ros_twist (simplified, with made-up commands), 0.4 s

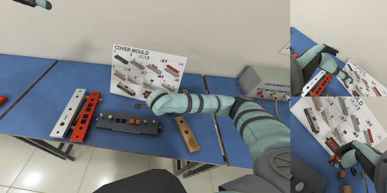R 449 -175 92, 8 -1 -100, 90 -42 8, 18, tips 14 25 104, 20 55 105, 6 55 105. L 461 98 510, 41 -75 -52, -85 -51 7, 81, tips 13 10 103, 18 -89 104, 3 -89 105. Base. Head -16 45. Camera 127 -22 580, 60 -19 -78, -27 -96 3

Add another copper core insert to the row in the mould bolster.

right_twist: {linear: {x: 0.032, y: 0.225, z: -0.034}, angular: {x: -0.01, y: 0.01, z: 0.16}}
right_gripper: {position: 0.003}
right_thumb: {thumb_x: 0.000, thumb_y: 0.000, thumb_z: 0.000}
right_index: {index_x: 0.000, index_y: 0.000, index_z: 0.000}
right_middle: {middle_x: 0.000, middle_y: 0.000, middle_z: 0.000}
left_twist: {linear: {x: 0.000, y: 0.001, z: 0.000}, angular: {x: 0.00, y: 0.00, z: 0.00}}
left_gripper: {position: 0.081}
left_thumb: {thumb_x: 0.000, thumb_y: 0.000, thumb_z: 0.000}
left_index: {index_x: 0.000, index_y: 0.000, index_z: 0.000}
left_middle: {middle_x: 0.000, middle_y: 0.000, middle_z: 0.000}
cmd_vel: {linear: {x: 0.000, y: 0.000}, angular: {z: 0.000}}
head: {pan: 0.00, tilt: 0.00}
